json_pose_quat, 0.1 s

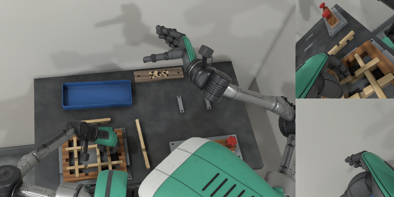R 437 125 608, 23 94 -25, 97 -25 -7, 96, tips 15 -12 123, 21 106 124, 4 106 125, -13 107 122, -28 104 102. L 348 254 31, 0 2 -100, -20 98 2, 9, tips 15 -35 125, 24 -59 125, 6 -59 126, -11 -43 56, -22 -42 51. Base. Camera -225 154 1459, 50 -2 -87, 7 -100 6
{"right": {"position": [0.437, 0.125, 0.608], "rotation": [0.396, -0.639, -0.467, -0.466], "gripper": 0.096, "thumb": [0.015, -0.012, 0.123], "index": [0.021, 0.106, 0.124], "middle": [0.004, 0.106, 0.125], "ring": [-0.013, 0.107, 0.122], "little": [-0.028, 0.104, 0.102]}, "left": {"position": [0.348, 0.254, 0.031], "rotation": [0.001, -0.101, 0.995, 0.008], "gripper": 0.009, "thumb": [0.015, -0.035, 0.125], "index": [0.024, -0.059, 0.125], "middle": [0.006, -0.059, 0.126], "ring": [-0.011, -0.043, 0.056], "little": [-0.022, -0.042, 0.051]}, "base": [0.000, 0.000, 0.000]}

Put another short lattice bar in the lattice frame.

{"left": {"position": [0.347, 0.255, 0.034], "gripper": 0.011, "thumb": [0.015, -0.034, 0.125], "index": [0.024, -0.061, 0.125], "middle": [0.006, -0.060, 0.126], "little": [-0.021, -0.041, 0.052]}}
